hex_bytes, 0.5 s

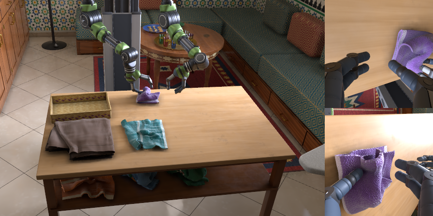R -47 979 1825, 67 74 7, 74 -67 8, 55, tips 0 -37 146, 12 35 147, -12 36 146. L 110 960 1800, -38 93 -3, -92 -38 -8, 32, tips 0 25 145, 12 -24 147, -12 -24 146. Base. Camera 1036, 3 52 85, 100 -5 0

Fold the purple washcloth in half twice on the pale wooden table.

8097CA7D48008008008CA800800800800800800800800800800800800800800800BE6800800800800800800800800800800800800
